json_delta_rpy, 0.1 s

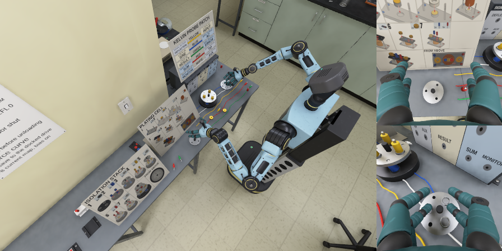R 616 -120 904, 56 55 -62, 70 -72 0, 33, tips 19 -25 131, 19 24 131, -19 23 131, -19 -23 131. L 479 400 1008, 79 0 -62, 0 -100 0, 112, tips 19 66 131, 19 -66 131, -19 -66 131, -19 66 131. Base. Camera 147 805 2067, 32 -32 -89, -72 -69 -1

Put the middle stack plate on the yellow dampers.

{"right": {"position": {"x": 0.4, "y": 1.0, "z": -3.4}}}
